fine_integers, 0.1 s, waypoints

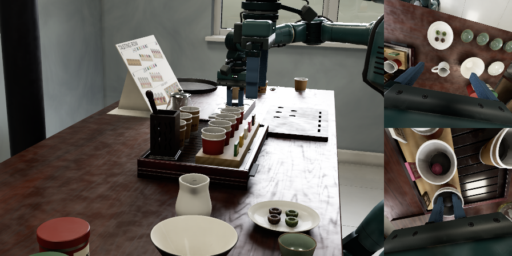R 519 -199 111, 0 0 -100, 100 1 0, 21. L 381 387 301, 0 0 -100, 0 100 0, 110. Base. Camera 264 1299 476, 24 -93 -27, -97 -26 2
51926,-19937,11071,22154,22272,-55,2131,38080,38710,30116,-11,31412,1,11000,0,0,0

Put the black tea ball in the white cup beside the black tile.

51940,-19938,11219,22165,22238,-65,2631,38166,38700,30106,-10,31413,3,11000,21,-6,0
